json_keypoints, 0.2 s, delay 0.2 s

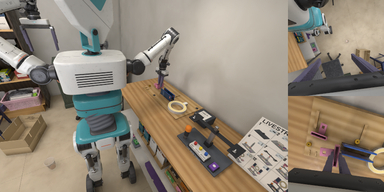R 320 -576 110, 1 0 -100, -96 -29 -1, 19. L 338 282 472, 0 0 -100, 0 100 0, 128. Base. Camera -668 -18 720, 77 -31 -56, -33 -94 6
{"right": {"points": [318.3, -576.2, 230.2, 338.4, -570.5, 110.4, 301.3, -581.6, 109.9]}, "left": {"points": [338.4, 282.3, 592.2, 338.3, 356.2, 472.2, 338.4, 208.2, 472.3]}, "base": [0.0, 0.0, 0.000]}

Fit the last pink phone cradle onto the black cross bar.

{"right": {"points": [284.3, -611.1, 272.9, 297.2, -601.8, 153.0, 272.4, -619.0, 152.8]}, "left": {"points": [338.5, 282.0, 592.3, 338.5, 356.0, 472.3, 338.5, 208.0, 472.3]}, "base": [0.1, 0.0, 0.000]}
